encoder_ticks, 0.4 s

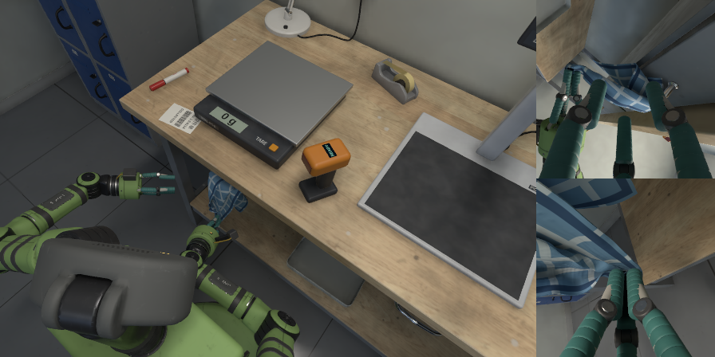R joints 30 -7 -91 92 -25 -79 -76, 381 212 627, 78 35 -52, 11 -90 -43, 4. L joints -51 51 31 101 -31 53 53, 356 372 705, 70 -68 -21, 70 61 36, 42. Torso joints 533. Camera 92 -179 1616, 44 31 -84, 61 -79 3
2391,1964,1009,3098,1764,1149,1183,4,1470,2624,2400,3197,1698,2651,2652,42,533

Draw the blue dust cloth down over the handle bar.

2391,1965,1009,3098,1765,1150,1182,6,1471,2624,2400,3197,1699,2651,2652,42,533
